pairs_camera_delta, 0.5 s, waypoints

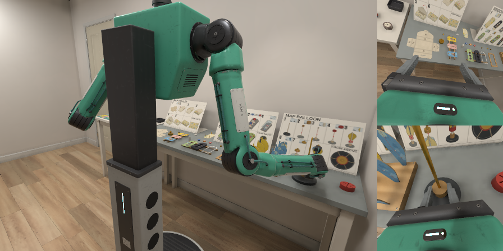R 586 236 933, 35 36 86, 90 14 -42, 35. L -425 -164 1345, 59 47 65, 73 4 -69, 110. Base. Camera 500, 2 -97 -26

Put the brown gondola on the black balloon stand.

R: position x=+0 y=+8 z=+2 rotation rx=-0.1 ry=+0.9 rz=-0.2 grip=-10 | L: position x=+0 y=+0 z=+0 | base forward=+0 left=+0 turn_left=+0.0
